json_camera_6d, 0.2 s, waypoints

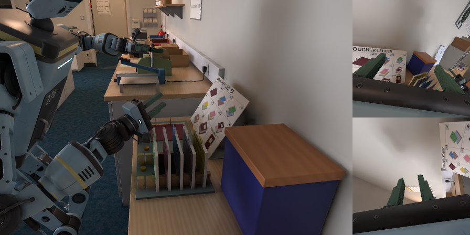R -54 -57 791, 70 -58 42, 25 75 62, 30. L -108 -325 1144, 83 24 -50, -54 15 -83, 110. Base. Camera 591, 1 -91 -41
{"right": {"position": [-0.054, -0.057, 0.791], "rotation": [0.672, 0.323, -0.666, 0.251, 0.747, 0.615], "gripper": 0.030}, "left": {"position": [-0.108, -0.325, 1.144], "rotation": [0.124, -0.959, -0.255, -0.541, 0.150, -0.827], "gripper": 0.110}, "base": [0.000, 0.000, 0.000]}

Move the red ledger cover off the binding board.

{"right": {"position": [-0.062, -0.066, 0.835], "rotation": [0.654, 0.505, -0.563, 0.073, 0.699, 0.712], "gripper": 0.030}, "left": {"position": [-0.108, -0.318, 1.154], "rotation": [0.143, -0.951, -0.276, -0.559, 0.153, -0.815], "gripper": 0.110}, "base": [0.000, 0.000, 0.000]}
